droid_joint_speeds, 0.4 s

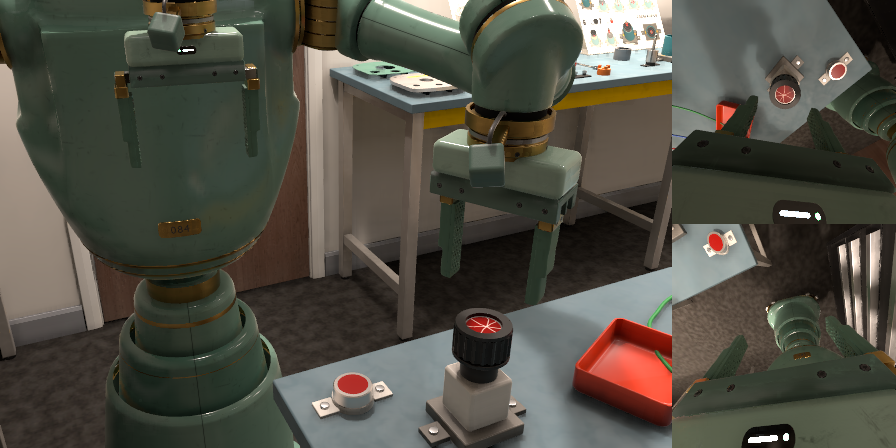R joints 127 10 -97 111 144 -95 126, 349 19 238, 0 0 -100, 0 -100 0, 110. L joints 85 35 -59 80 129 -142 41, 574 254 169, -2 1 -100, -80 -60 1, 70. Torso joints 287. Camera 1022 -23 453, -87 26 -42, 28 96 0

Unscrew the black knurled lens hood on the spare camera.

[0.00, 0.00, 0.00, 0.00, 0.00, 0.00, 0.00, 0.00, -0.14, -0.05, 0.14, -0.03, -0.13, -0.02, -0.49, 0.36, 0.000]
